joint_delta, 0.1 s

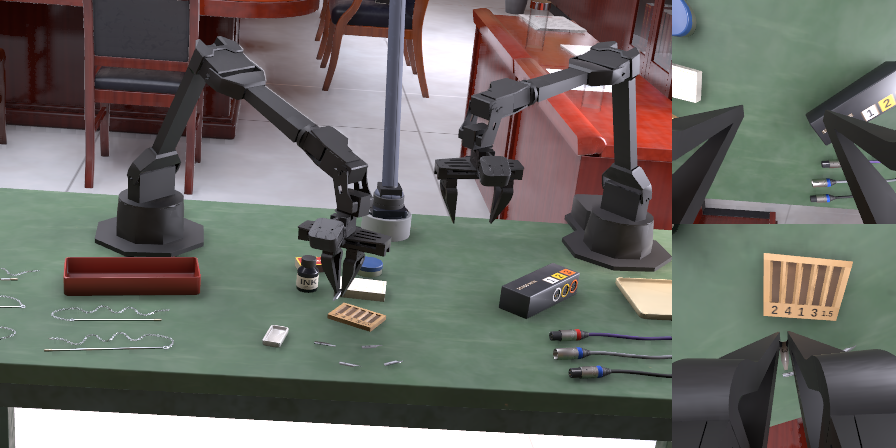R joints 43 28 82 -3 68 72, 417 -147 62, 6 -1 -100, 46 89 2, 6. L joints 58 18 80 1 84 59, 290 98 150, -3 3 -100, -3 100 3, 66. Camera 2090 -406 828, -92 13 -36, 11 99 8

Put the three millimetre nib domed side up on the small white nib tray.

R451481527510488413499
